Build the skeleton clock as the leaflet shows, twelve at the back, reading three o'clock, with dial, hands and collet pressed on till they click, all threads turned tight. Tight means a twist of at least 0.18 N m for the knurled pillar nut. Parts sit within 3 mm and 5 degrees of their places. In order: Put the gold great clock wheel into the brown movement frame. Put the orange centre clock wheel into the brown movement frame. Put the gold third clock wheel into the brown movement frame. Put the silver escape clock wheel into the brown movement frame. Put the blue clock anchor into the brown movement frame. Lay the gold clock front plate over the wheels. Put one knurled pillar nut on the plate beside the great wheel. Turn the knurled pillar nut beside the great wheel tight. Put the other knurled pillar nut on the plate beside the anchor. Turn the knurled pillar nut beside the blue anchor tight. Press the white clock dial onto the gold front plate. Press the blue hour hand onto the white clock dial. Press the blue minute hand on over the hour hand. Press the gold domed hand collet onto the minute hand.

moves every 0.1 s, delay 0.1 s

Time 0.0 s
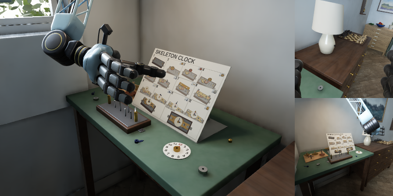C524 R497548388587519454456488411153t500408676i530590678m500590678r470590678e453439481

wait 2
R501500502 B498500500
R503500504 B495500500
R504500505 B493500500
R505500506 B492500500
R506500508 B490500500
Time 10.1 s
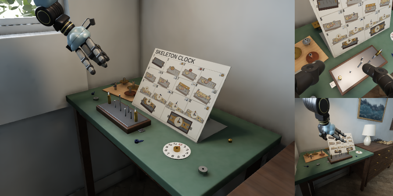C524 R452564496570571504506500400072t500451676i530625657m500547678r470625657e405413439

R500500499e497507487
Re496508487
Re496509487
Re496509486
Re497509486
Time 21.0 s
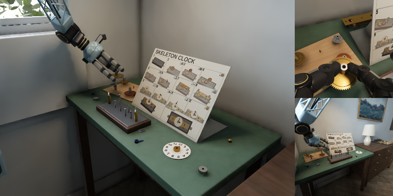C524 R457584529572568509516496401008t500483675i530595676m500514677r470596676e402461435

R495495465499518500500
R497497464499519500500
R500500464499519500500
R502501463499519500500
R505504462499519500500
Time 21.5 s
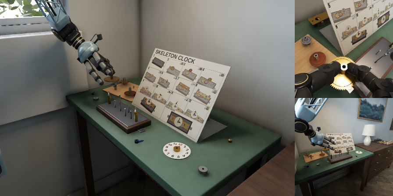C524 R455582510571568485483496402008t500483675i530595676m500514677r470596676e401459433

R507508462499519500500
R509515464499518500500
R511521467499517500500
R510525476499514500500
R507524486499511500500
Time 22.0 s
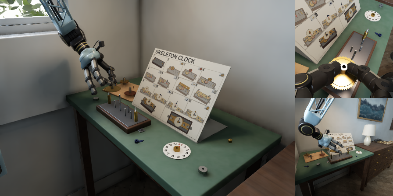C524 R460590491563568463453495412008t500483675i530595676m500514677r470596676e405463435

R503514493e510511508
R501505497
hold
R499500501500500500500
R500500501
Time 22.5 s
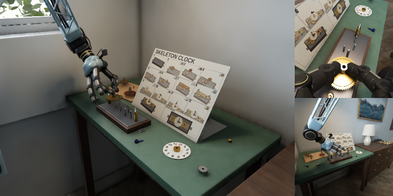C524 R461595488560568458447495416008t500483675i530595676m500514677r470596676e407465437

R501502502500500501500
R501505503
R501507503
R501506501
R500505500
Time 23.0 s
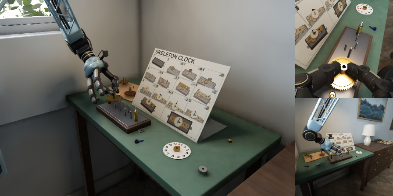C524 R461597489560568458447494416008t500483675i530595676m500514677r470596676e408467439

R500505500
R500510500
R501515499
R501516499
R499515500
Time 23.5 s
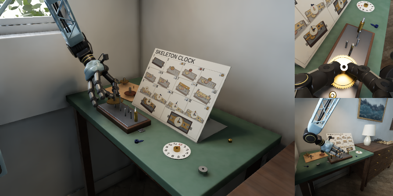C524 R461602489560568457447494416008t500483675i530595676m500514677r470596676e409470441

R499512501
R500508501
R500504500
hold
R499500501
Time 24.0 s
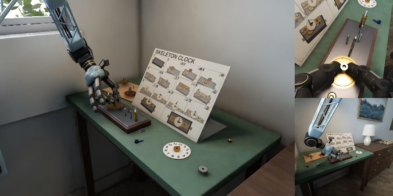C524 R461607489560568458447494416008t500483675i530595676m500514677r470596676e410472443

hold
Rt500507497m500488495r500499500
Rt500502499m500496498
Rt500499500m500501500r500501500
Rr500501500
R500499500t500499500
Rt500499500m500500499
Rt500497500m500502500
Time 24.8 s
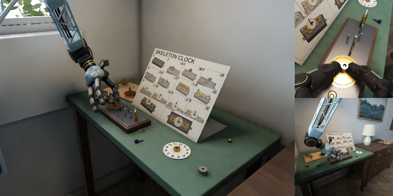C524 R461607489560568458447494416012t500482675i530595676m500517678r470596676e410472443

Rt500492500i500510495m500508500r500509495
Ri500519489m500508500r500517490
Ri500520488m500506500r500519488
Ri500518488r500518488
Rt500498501i500511492
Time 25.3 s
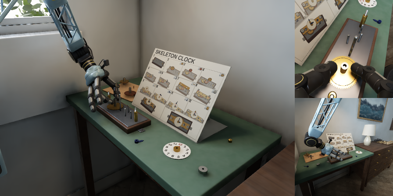C524 R461607489560568458447494416027t500474675i530614665m500525678r470613666e410472443

Ri500507494r500507494
Rr500503497
R500498500i500504496
R500491500r500502498
R500484501
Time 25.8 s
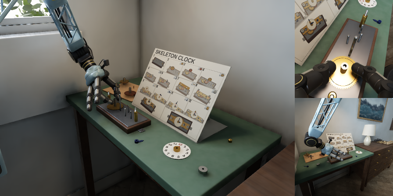C524 R461606489560568458447494416029t500473676i530621660m500525678r470624658e409471443

R503481509500497500500
R508480520500493500500
R513482531500488501500
R517486537501485501500
R518492540501483500500
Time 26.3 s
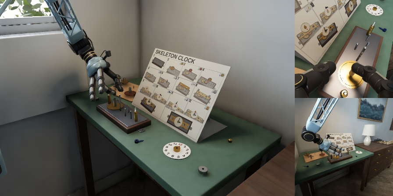C524 R466596499564569466458494409029t500473676i530621660m500525678r470624657e409469440

R516498540501482500500
R514504542501482500500
R513508543501483500500
R510513543501486500500
R507516541502489500500
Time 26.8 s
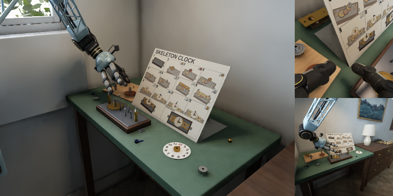C524 R474597522570570486487494401029t500473676i530621660m500525678r470624657e411475445

R505516534
R503514526501497499500
R501508514
R500503504
hold
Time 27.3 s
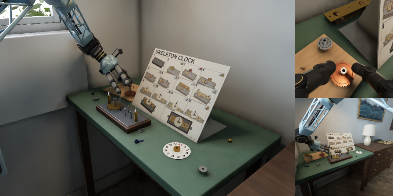C524 R475604536572569492494495400029t500473676i530621660m500525678r470624657e412483452

hold
hold
hold
R500506498
R500513497
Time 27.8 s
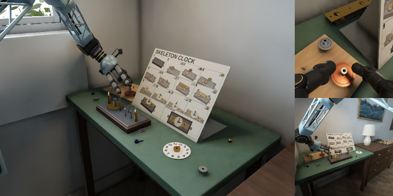C524 R475604536572569493495495400029t500473676i530621660m500525678r470624657e412484452

R500515498500500501500
R499512499
R500509499
R500507500
R500504500
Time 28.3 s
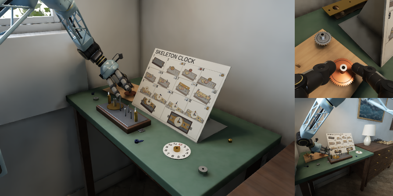C524 R475610535571570493495495400029t500473676i530621660m500525678r470624657e413486454

hold
hold
hold
Rt500504500i500504497m500497500
Rt500505500m500496500
Rt500505500m500496500
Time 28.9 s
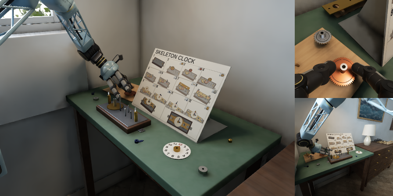C524 R475611535571570493495495400026t500474676i530623659m500524678r470624657e413487454

Rt500505500m500496500
Rt500505500m500496500
Rt500505500m500496500
Rt500505500m500496500
Rt500505500m500496500
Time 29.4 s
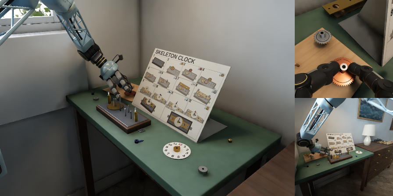C524 R475611535571570493495495400013t500481676i530625657m500518678r470624657e413487454

Rt500501500m500499500
Rt500504498i500498502m500493497r500498502
Rt500508496i500493506m500486494r500494505
Rt500511495m500483493r500493506
R500499500i500492506r500492506
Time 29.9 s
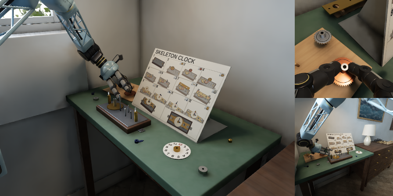C524 R475611535571570493495495400009t500484676i530621660m500516677r470621660e413487454

R500496500t500511496i500492506m500484493r500492506
R500493500t500510496i500492506r500492506
R500493499i500492505r500492505
R500493500i500492505m500483493r500492505
R500493500i500492505r500492505e503497497
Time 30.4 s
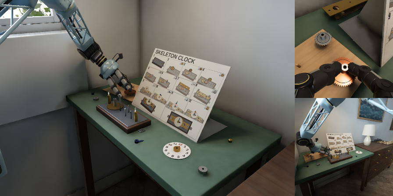C524 R475609535571570493495495400008t500485675i530608669m500516677r470609669e413485453

R500492500i500492505r500492505
R500492499i500493504r500492504
R499489500i500496502r500493503
R500485500
R501486500i500498500r500497502
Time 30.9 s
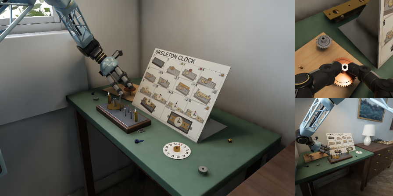C524 R475604535571570493495495400008t500485675i530599675m500516677r470597675e413482450

R500492500
Ri500497501
hold
hold
R500491494
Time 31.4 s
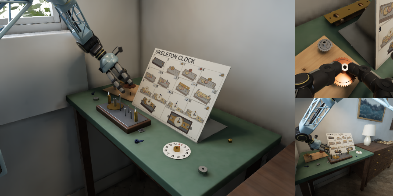C524 R475601535571570493495495400008t500485675i530595676m500516677r470595677e413481450

R500481486500501500500
R498475475500505500500
R495476467500508500500
R495479461499511500500
R495480457499513500500
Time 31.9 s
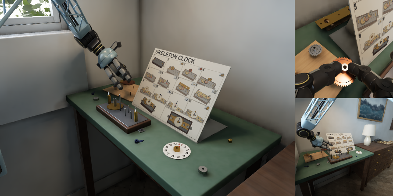C524 R474591524570570488487496401008t500485675i530595676m500516677r470595677e410470441

R497483456498514500500
R498484455498515500500
R499487454498516501500
R499489453498515501500
R497494455498514500500
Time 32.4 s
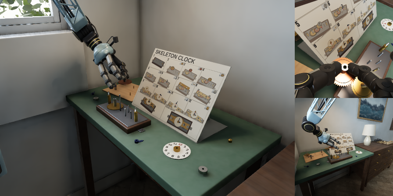C524 R472583499564570469462494408008t500485675i530595676m500516677r470595677e409461431

R495498458498512500500
R492504466499510501500
R492507475499507501500
R494506486499504500500
hold
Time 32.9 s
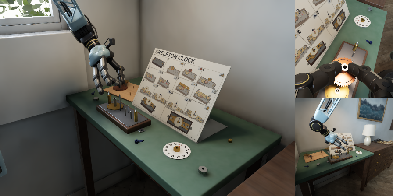C524 R469584481558570458448492415008t500485675i530595676m500516677r470595677e408457427

hold
hold
R501503500499501501500
R502506500
R502507501499500501500
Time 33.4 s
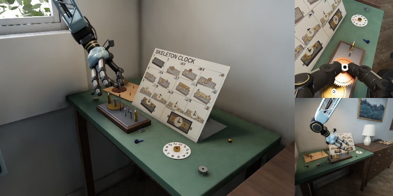C524 R469585480557569456446491416008t500485675i530595676m500516677r470595677e409458428

R500506500
R499506500
R500507500
R500511500e506505503
R500516500
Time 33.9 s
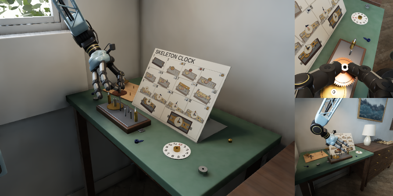C524 R469589480557569456446490416008t500485675i530595676m500516677r470595677e410461430

R500519500
R500520500
R500519500
R500519500
R500519500
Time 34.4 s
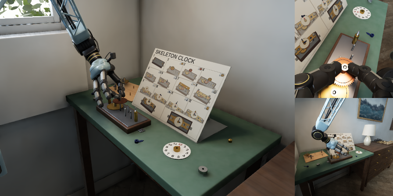C524 R469599480557569456446490416008t500485675i530595676m500516677r470595677e413466435

R500518500
R500514500
R500508500
R500504500
hold
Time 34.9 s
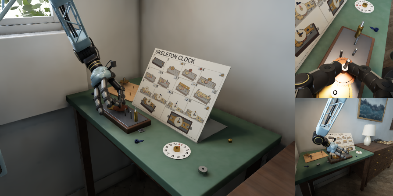C524 R469606480557569456446490416008t500485675i530595676m500516677r470595677e414469439

hold
Rt500504499m500491497
Rt500501500m500499500
Rt500499500m500501500
hold
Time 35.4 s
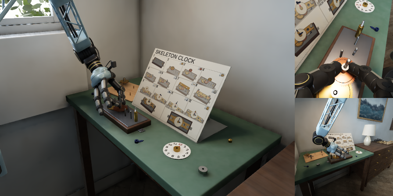C524 R469607481557569456446490416011t500483675i530595676m500518678r470595677e414469439

R500500499t500499499m500500499
Rt500499500m500500499
Rt500494500i500502499m500505500r500502499
Rt500489500i500515492m500509500r500515491
Ri500520489m500507500r500521488
Rt500494500i500519488m500503500r500522486
Rt500498501i500515489r500515489
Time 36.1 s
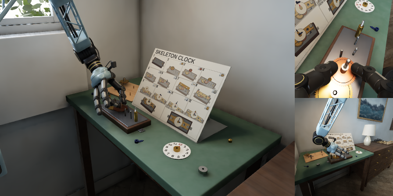C524 R469607480557570456446490416028t500474675i530611668m500525677r470612667e414469439

Ri500510492
Rr500505496
R500499500i500503497r500504496
R500494500
R500487500
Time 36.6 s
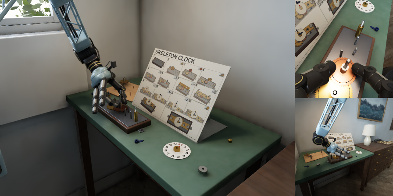C524 R469606480557570456446490416029t500473676i530623658m500525677r470623658e414469438

R493480503501497500500i500501499
R482476510501493500500
R471475518500488500500
R465478525500485499500
R467483533500483499500
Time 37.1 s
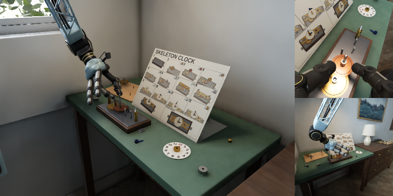C524 R460595486562570464458491410029t500473676i530624657m500525677r470624657e405461433

R474489539500482499500
R483495543500482500500
R491499544501481500500
R497501544501481499500
R501502544501481499500
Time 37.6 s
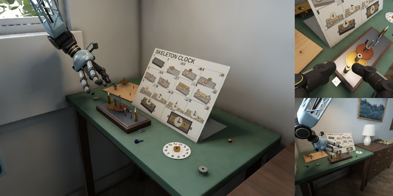C524 R450591508571569487490492401029t500473676i530624657m500525677r470624657e400462436

R504503544501481500500
R506503542502481500500
R508504542502481500500
R509505543502480500500
R511506543501480500500e513510505
